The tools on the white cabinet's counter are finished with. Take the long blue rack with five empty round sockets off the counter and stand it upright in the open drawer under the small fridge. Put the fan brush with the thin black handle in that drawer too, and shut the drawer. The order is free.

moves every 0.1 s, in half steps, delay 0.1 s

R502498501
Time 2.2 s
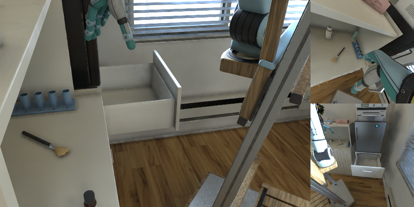C530 R472553408500600500416500554096t515488623i521606624m504606625r487607622l472604602e553467464

Rm500498500
Ri498500500m500481499r500489501l500498501
Ri496500500m500456485r500458494l502476507
Ri495500500m502444462r502436467l506446496
Rm502457456r503448447l507438468
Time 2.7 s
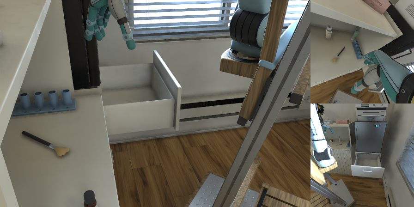C530 R472553408500600500416500554081t515488623i518606624m504563611r488565615l474579609e553467464

Ri498500500m502481467r502476454l504461454
Rr501496475l502487462
Rm500499493r500500493l500501484
Ri499500500m500500496r500500496l501500495
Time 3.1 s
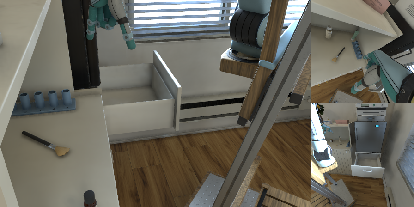C530 R472553408500600500416500554072t515488623i516605624m506544577r490540568l478539562e553467464

R496506499500494500500t500503501i499496501r500500498l501500497
R490518499500488500500t500507501i500493501
R478534497501476503500t500510501i500490501l500500499
R467548497501466503500t500511500i500490500
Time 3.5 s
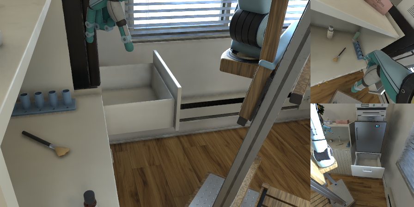C530 R470556407500600500412500548061t515494624i515598625m506544575r490540566l479539560e552467464

R461558497501458503500t500510499i500490496
R457564496501454504500t500509495i500490491
R457566496501452504500t500510488i500490486
R457566496501452504500t501511484i501490486
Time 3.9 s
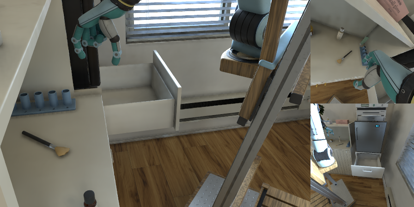C530 R463566407498600501403498525041t516507620i515583617m506544575r490540566l479539560e548469464

R457566496501452504500t500510487i501490491
R456564498498452506500t500509492i501490496
R456562498498450506500t500510497i501490499
R456560500498450506500t502510499i501495500
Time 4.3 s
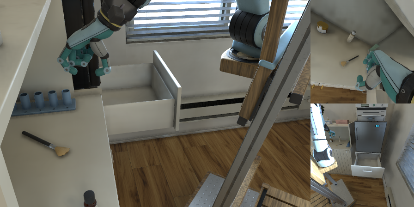C530 R455577406496600501400496497022t516520606i517571608m506544575r490540566l479539560e541471463

R456558498499450504500t501508500i500495500
R456558500497452503500t500501499i501496498m500500499r500500499l500500499
R454556499497452501500t499494500i500498500r500501500l501500500
R454554499497452501500t500497500
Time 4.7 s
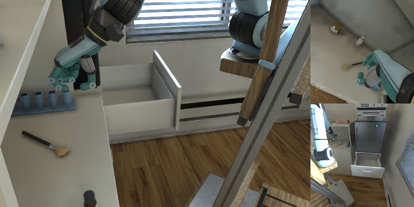C530 R447588406494600498405494469015t517525606i518566607m506544574r490540565l478539559e533475462

R452552498498452499500t501502501m500500501r500500501
R453550496498450499500t501504500e443540482
R450548498501450498500t500504500
R449548495501450496500t500505498i501493498m500500499r500500498l500500499
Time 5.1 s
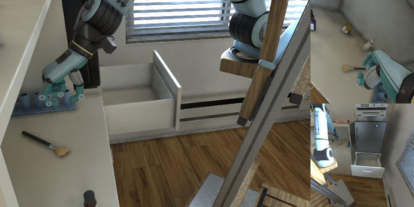C530 R439597405495600496418494443014t517526606i517567608m506544574r490540566l479539560e523482459

R449552495503452497500t500501500i500499500m501500500r500500499l499500500
R447556494504454495500t500502499i500497499m500500499l500500499
R453566496506456496500t500499501i499503501m500500501r500500501l500500501
R459578496506462496500
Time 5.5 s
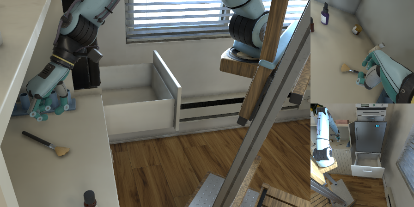C530 R430607404499600498437498423010t517529606i518564607m506543574r490540565l479539559e512492455

R469578498503472497500
R482568498502484501500i500501500
R492546497500492500500
R500526500
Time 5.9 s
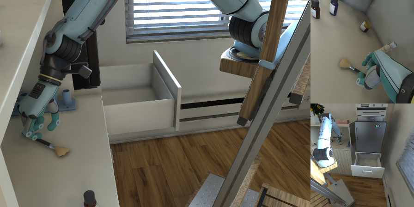C530 R426619404500600500447500415012t517528606i517566608m506543575r490540566l479539560e503502454

hold
R502500501
hold
hold
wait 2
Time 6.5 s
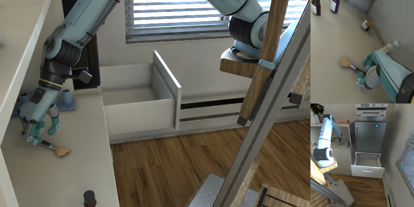C530 R426620404500600500447500415012t517528606i517566608m506543575r490540566l479539560e502503454

R503496499
R504494499
hold
hold
R502498501
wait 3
R502502501
R502506501
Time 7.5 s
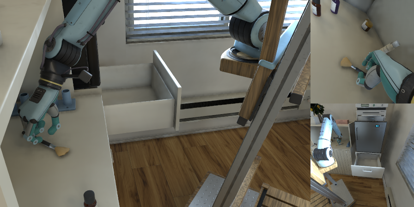C530 R426620404500600500447500415012t517528606i517566608m506543575r490540566l479539560e502503454

R502510501499500502500
R500510500
R500510500
R499510502
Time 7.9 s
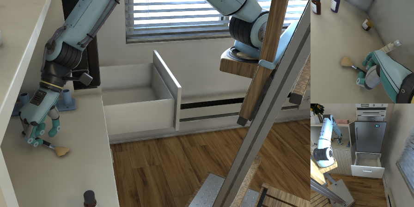C530 R426622404500600500448500415012t517528606i517566608m506543575r490540566l479539560e501504454

R502512501
R502512501
R502512501500498500500
R502512501
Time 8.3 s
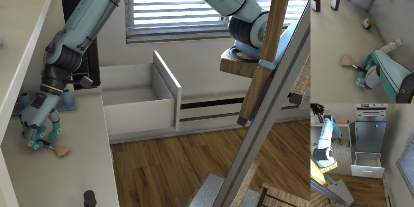C530 R426624404500600500448500415012t517528606i517566608m506543575r490540566l479539560e500506455

R502512501
R503512499
R503512499
R502512501e490508509
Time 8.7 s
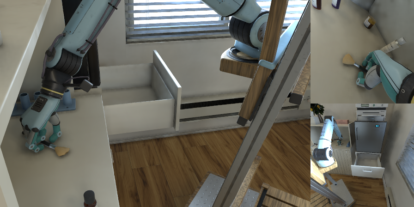C530 R426627404500600500448500414012t517528606i518566607m506543575r490540566l479539560e499507455

R502496501
R502496501
hold
hold
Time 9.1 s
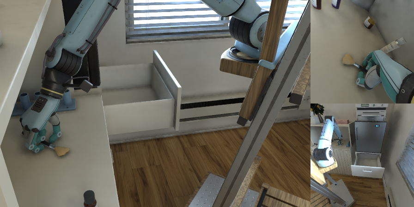C530 R426626404500600500448500414012t517528606i517566608m506543575r490540566l479539560e499507456

hold
Ri499501501
Rt500502500i500499501
Rt500505500i500495500
hold
Ri500495500
Rt500502500i500495500
Ri500495500
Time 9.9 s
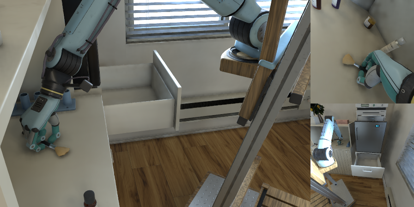C530 R426626404500600500448500414004t517533606i518561608m506543575r490540566l479539560e499507456

Rt500502500i500495500
Rt500503500i500495500
Rt500499500i500499500
Rt501501498i501498498m500500499r500500499l500500499
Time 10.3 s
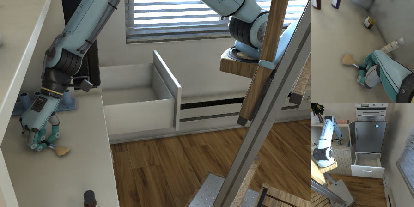C530 R426626404500600500448500414001t517534607i518557608m506543575r490540566l479539560e499507456

R504498501t501503497i501497497m500500497r500500497l501500497
R504490501i501497498
R502480501i500497499m500500497r500500497
R502468501t500503499m500500497r500500497l501500497
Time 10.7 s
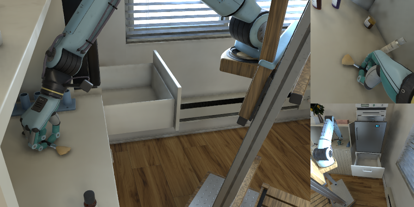C530 R426626404500600500448500414000t518535605i519556607m506543572r490540563l479539557e499506456

R503462499i500496499m500500497
R503460499m500500497r500500497
R503464499m500500497r500501497l500501498
R502474501
